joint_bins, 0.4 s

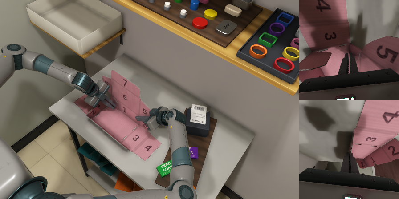R joints 63 37 -70 83 -70 62 -57, 663 -78 60, -3 75 -66, -100 1 6, 3. L joints 75 37 -91 112 -126 64 -9, 640 86 40, 40 -28 -87, 91 5 41, 5. Torso joints 680. Base. Camera 88 -530 1142, 51 35 -78, 62 -78 6

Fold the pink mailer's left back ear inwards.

128 128 128 129 128 128 128 0 143 125 132 152 155 161 144 16 128 128 128 128
